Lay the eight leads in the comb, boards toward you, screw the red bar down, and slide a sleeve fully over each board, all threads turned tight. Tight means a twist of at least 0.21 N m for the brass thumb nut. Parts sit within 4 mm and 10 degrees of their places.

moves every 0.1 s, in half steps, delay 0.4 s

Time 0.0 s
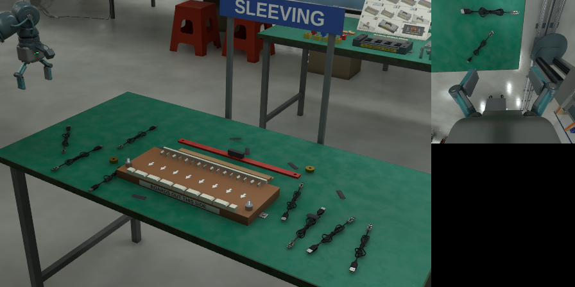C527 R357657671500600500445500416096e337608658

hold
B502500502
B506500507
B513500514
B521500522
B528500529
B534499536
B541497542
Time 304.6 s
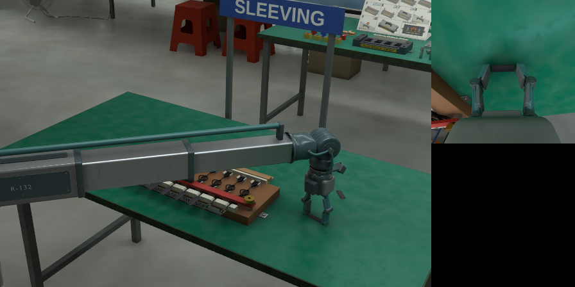C527 R575719579500600500569500428053e551662572

R500496500
R500488500500500500496
R492472503500504500500
R478450505500512500500
R448436510500528500500
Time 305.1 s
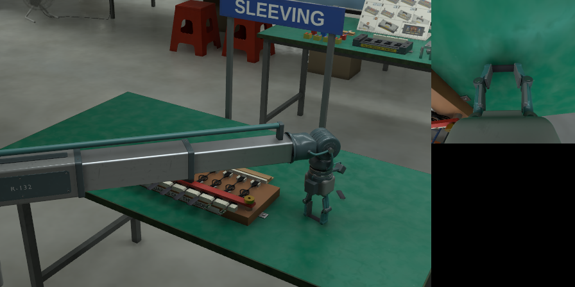C527 R575719579500600500569500428044e551662572

R414432516500548500500
R379436523500566500500
R353444528500580500500
R338454530500588500500
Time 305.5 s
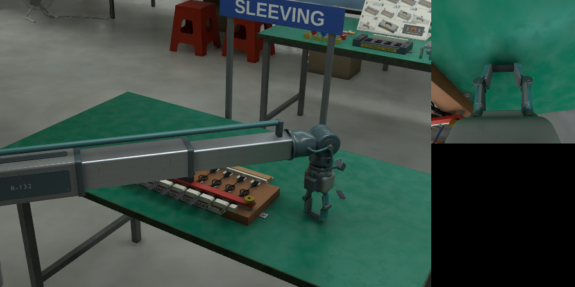C527 R574716579500600500568500426044e550659572

R331464531500592500500
R329474532502594501500
R329488530502594501500
R334498530502592501500
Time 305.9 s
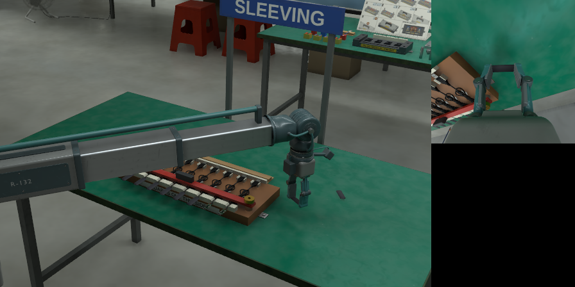C527 R558706582500600500542500409044e534650575

R344508528499588502500
R365516525499574502500
R399522520499556502500
R437526511502536501500
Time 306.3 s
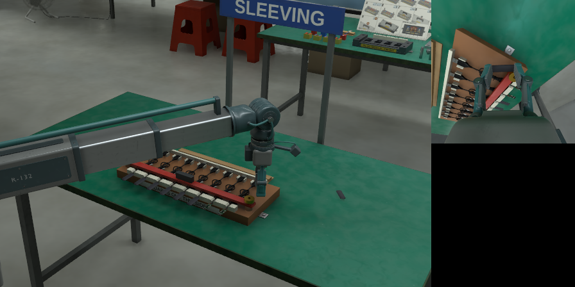C527 R532701587501600500493500400044e508646578

R468526507502520501500
R486522502
hold
hold
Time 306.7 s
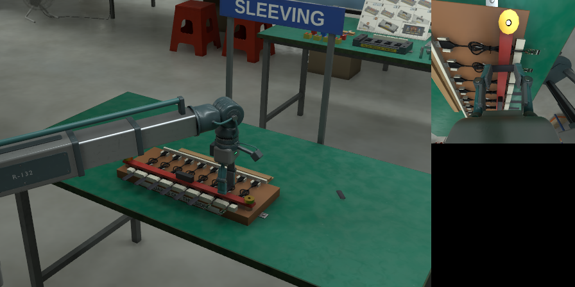C527 R509702591500600500453500412044e486647581

hold
hold
R500500500500500500510
R500500500500500500509
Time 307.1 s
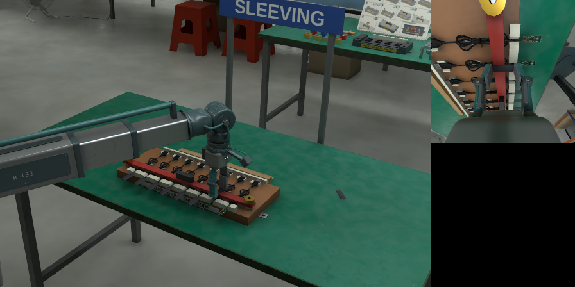C527 R505706592500600500445500416044e483650581

hold
hold
hold
R500494500500496500500
R500486500500490500500
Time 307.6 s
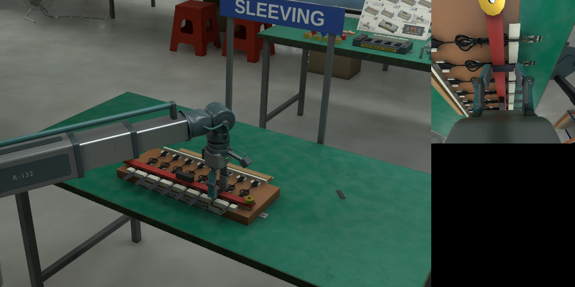C527 R505706592500600500445500416052e482651581

R499484497500468500500
R497488496500442500500
R496492494500408500500
R495494491500382500500
R494496490500364500500
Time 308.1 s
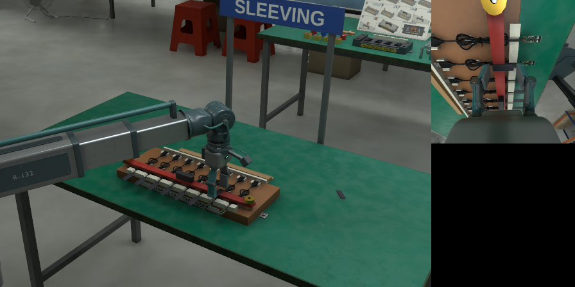C527 R505705592500600500448500415053e482650581

R493498488500358500500
R492500489498358499500
R492502489498366499500
R494504490500388500500
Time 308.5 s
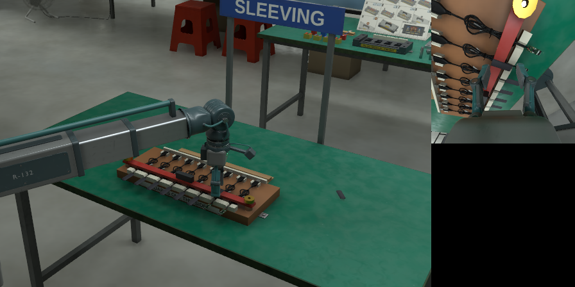C527 R504704591500600500493500400053e482648580

R495508493500414500500
R496516494500448500500
R499522497
R498520499500490500500
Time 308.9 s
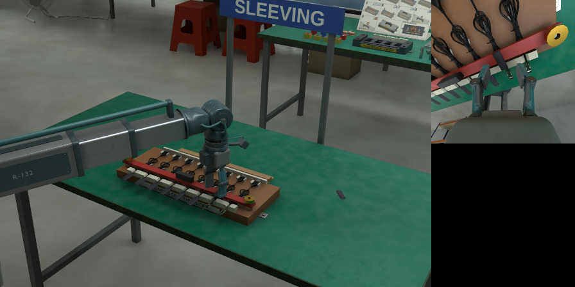C527 R503704589500600500563500423053e481648578

R500512500
hold
hold
hold
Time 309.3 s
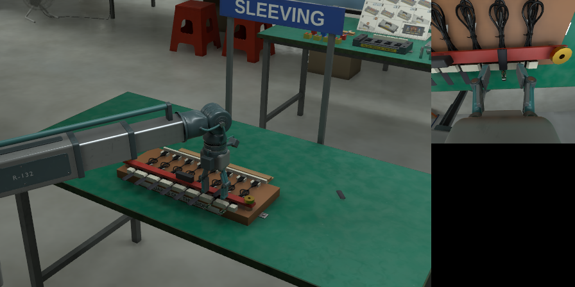C527 R503706588500600500583500445053e480650577

hold
hold
R500500500500500500460
hold
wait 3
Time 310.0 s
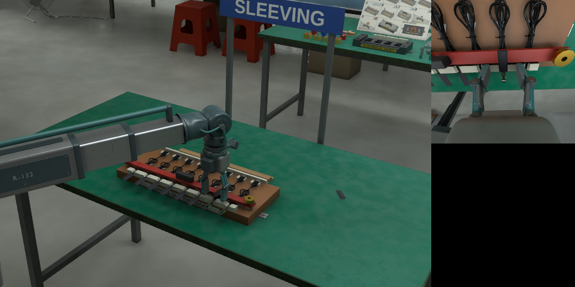C527 R503707588500600500584500445053e480651577

hold
hold
hold
R497498496500500500496
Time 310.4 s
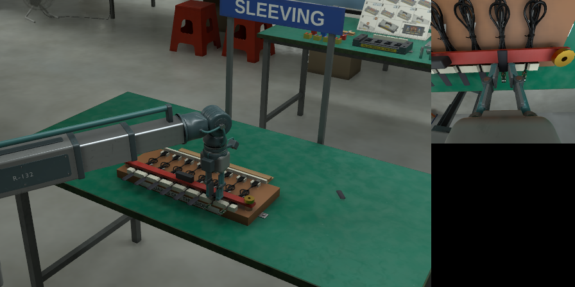C527 R503707588500600500584500445016e480651577

R495492493
R486490478
R473494460
R456498434
R440502413
R437508407
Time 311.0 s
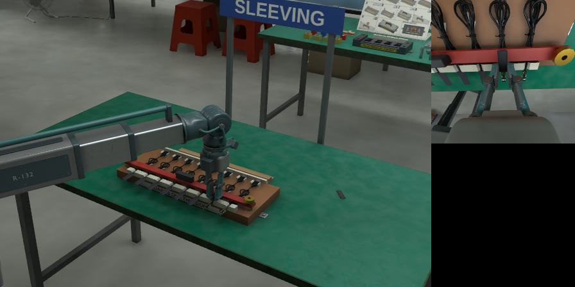C527 R502706588500600500584500445016e480651577

R443518416
R459528438
R477532464
R490526484
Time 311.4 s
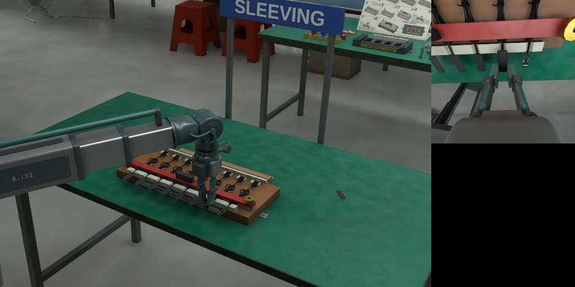C527 R495706577500600500584500445016e474650569

hold
hold
hold
hold
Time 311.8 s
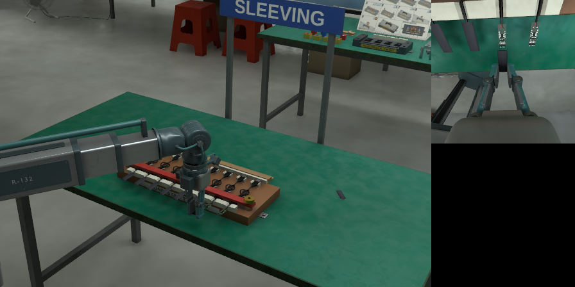C527 R489710568500600500584500445016e466653559

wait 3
R503500504
R505500507499500502500
R507500508
R506500510
R506500510
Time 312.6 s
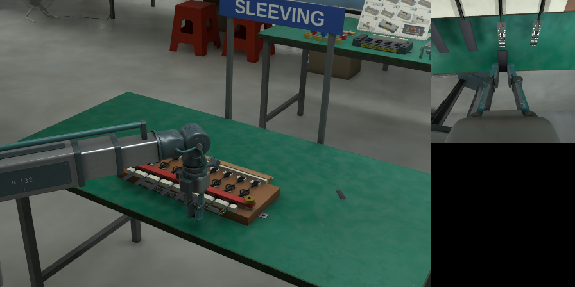C527 R489711568500600500584500445016e466655559

R506500510
R505500507
hold
hold
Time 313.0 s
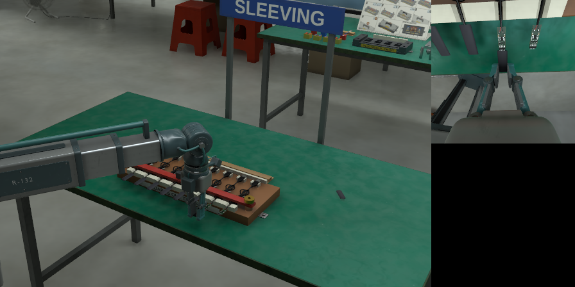C527 R490711569499600500584501445016e467655560

hold
R505500507
R509500513
R514500522498500499500
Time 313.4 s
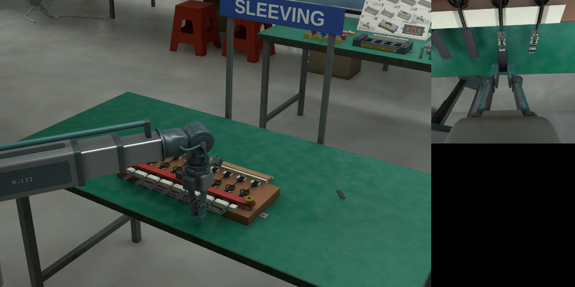C527 R491711570499600500584501445016e468655561

R516500526
R517500528
R518500527
R514500520499500502500
R511500514
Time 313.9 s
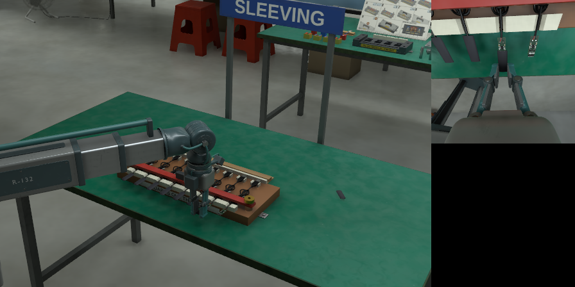C527 R492711572499600499584500445016e469655563

hold
hold
hold
hold
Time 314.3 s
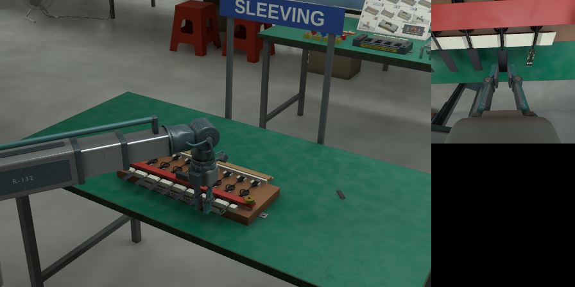C527 R495711576499600499584500445016e472655567

R500500500500500500531
hold
hold
hold
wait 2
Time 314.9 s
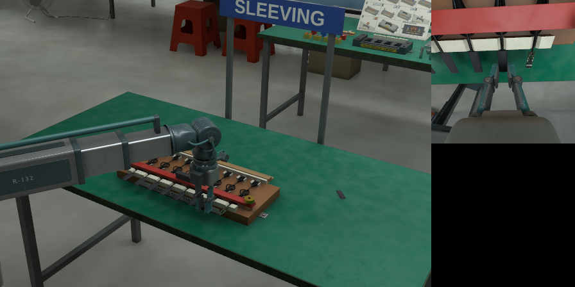C527 R495711577499600498584500445016e473655568

R500498500
R500486500
R504474502
R513462504501504498500
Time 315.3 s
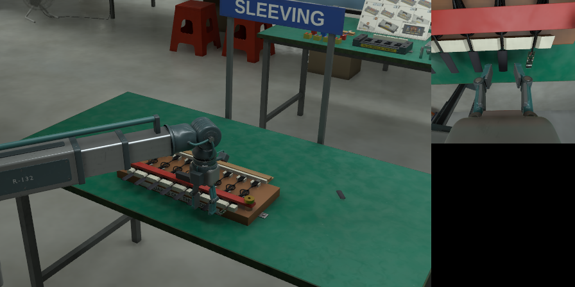C527 R495711577499600498584500445047e473655568

R532456511503508499500
R565458523504516495500
R600464533507524495500
R628472543508532493500
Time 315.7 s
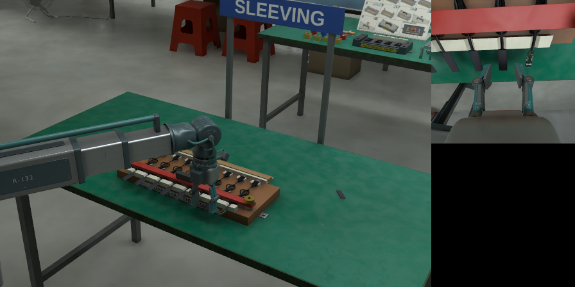C527 R495710577499600498584500445047e473654568

R650478549508536493500
R659486553509538491500
R662492555509540491500
R664496556510540489500
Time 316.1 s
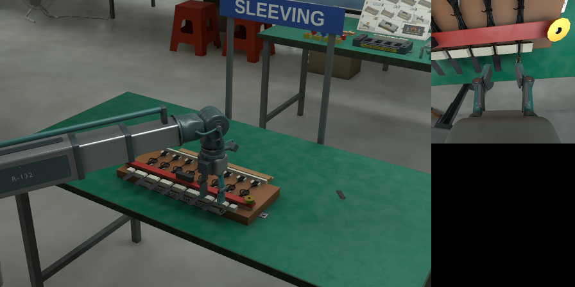C527 R503703579500600500580500440047e480648570

R665498554508540488500
R665500554508540488500
R665500554506540487500
R663500553506540487500
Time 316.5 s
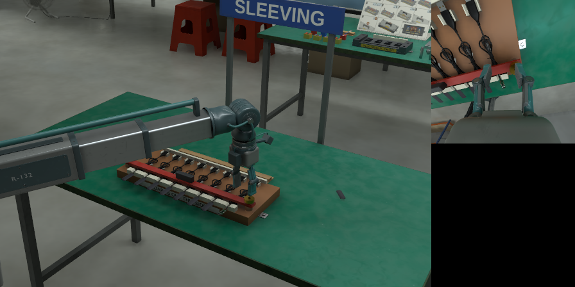C527 R527701587505600504566500425047e501646576

R663502553505540485500
R663510553505540485500
R663520553504540487500
R656532550504538487500
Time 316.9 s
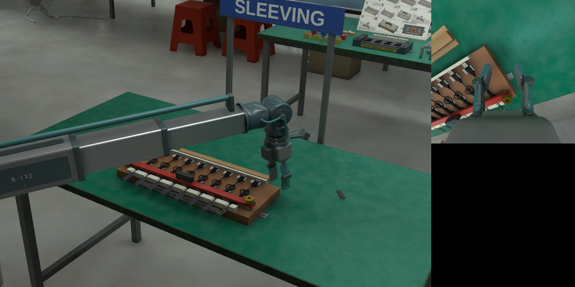C527 R553700596512599507548500412047e523646583

R643544545503534488500
R611556537503526490500
R578564527502518492500
R544552515
